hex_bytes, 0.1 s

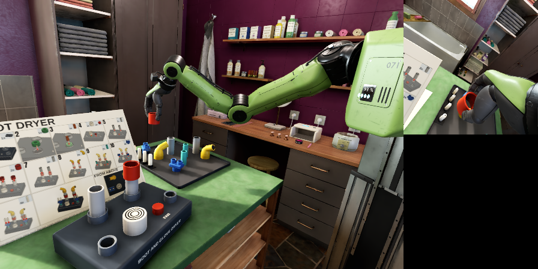R -178 202 860, -1 100 0, -69 0 73, 36, tips 15 21 124, 24 71 125, 6 72 125, -10 43 56. Base. Camera 431, 2 30 96, 100 -7 0

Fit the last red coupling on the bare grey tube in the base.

800800800800800800C71800800800800800800800800800800800800800800818
